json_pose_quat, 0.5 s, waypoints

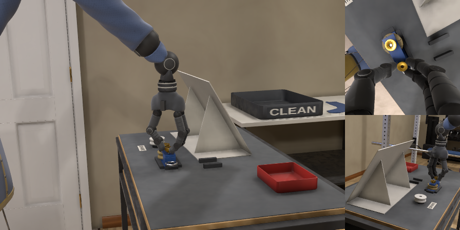R 711 58 88, -1 -1 -100, 94 -34 0, 19, tips 0 -25 177, 15 17 178, -15 16 179. Camera 721 -1333 464, 0 98 -20, 100 -1 -3
{"arm": {"position": [0.711, 0.058, 0.088], "rotation": [0.001, 0.819, 0.573, -0.004], "gripper": 0.019, "thumb": [0.000, -0.025, 0.177], "index": [0.015, 0.017, 0.178], "middle": [-0.015, 0.016, 0.179]}}

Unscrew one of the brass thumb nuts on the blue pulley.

{"arm": {"rotation": [0.002, 0.975, 0.223, -0.002], "gripper": 0.025, "thumb": [0.000, -0.026, 0.176], "index": [0.015, 0.023, 0.178], "middle": [-0.015, 0.022, 0.178]}}
